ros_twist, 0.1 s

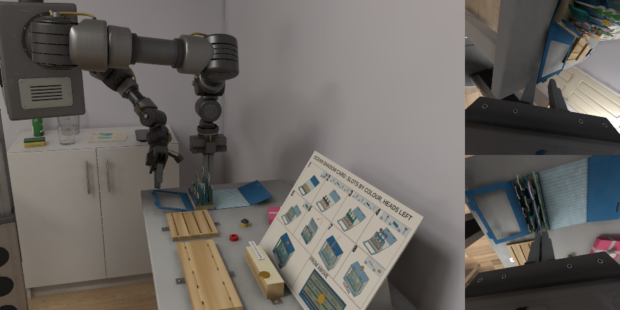R 511 -100 117, 0 0 -100, 98 -22 0, 2. L 398 67 44, -30 -77 -56, 4 -60 80, 24. Base. Camera -68 -1323 602, 46 84 -30, 88 -48 1

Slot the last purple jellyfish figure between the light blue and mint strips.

right_twist: {linear: {x: -0.002, y: -0.003, z: -0.021}, angular: {x: 0.00, y: 0.00, z: 0.00}}
right_gripper: {position: 0.000}
left_twist: {linear: {x: 0.000, y: 0.000, z: 0.000}, angular: {x: 0.00, y: 0.00, z: 0.00}}
left_gripper: {position: 0.024}
cmd_vel: {linear: {x: 0.000, y: 0.000}, angular: {z: 0.00}}
